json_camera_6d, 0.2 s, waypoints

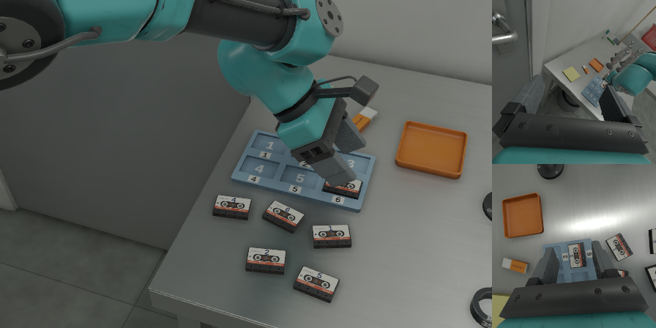R 134 -7 830, 63 68 39, -33 68 -66, 56. L -149 -287 858, 93 12 35, 24 51 -83, 94. Camera 1453, -2 -70 -71
{"right": {"position": [0.134, -0.007, 0.830], "rotation": [0.708, -0.285, -0.646, -0.326, 0.679, -0.658], "gripper": 0.056}, "left": {"position": [-0.149, -0.287, 0.858], "rotation": [0.279, -0.853, -0.441, 0.241, 0.506, -0.828], "gripper": 0.094}}

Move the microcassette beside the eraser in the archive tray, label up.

{"right": {"position": [0.135, -0.005, 0.831], "rotation": [0.702, -0.289, -0.651, -0.333, 0.674, -0.659], "gripper": 0.056}, "left": {"position": [-0.149, -0.287, 0.858], "rotation": [0.279, -0.853, -0.440, 0.241, 0.506, -0.828], "gripper": 0.094}}
